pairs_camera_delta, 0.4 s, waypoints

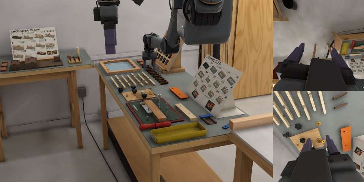R 90 -153 2377, 3 93 37, 99 -8 13, 50. L -77 -139 1050, 2 93 36, -3 -36 93, 94. Base. Camera 883, -2 -93 -36

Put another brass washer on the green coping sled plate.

R: position x=+3 y=-15 z=+19 rotation rx=+0.0 ry=+6.0 rz=+2.5 | L: position x=+0 y=+0 z=+0 | base forward=+0 left=+0 turn_left=+0.0
